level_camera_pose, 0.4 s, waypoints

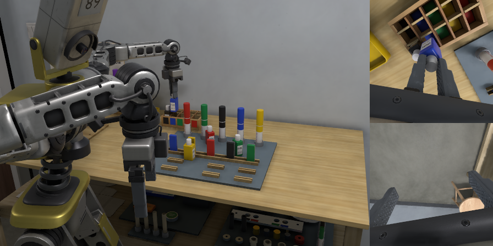R -86 397 629, 0 100 0, 6 0 100, 110. L -69 552 1661, 1 100 0, 43 0 -90, 18. Base. Camera 1524, -1 38 92, 100 4 0
R478599407500600500506500600110 L483638665501600500543500410018 B500500500

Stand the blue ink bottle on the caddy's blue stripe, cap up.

L483640666501600500542500409010
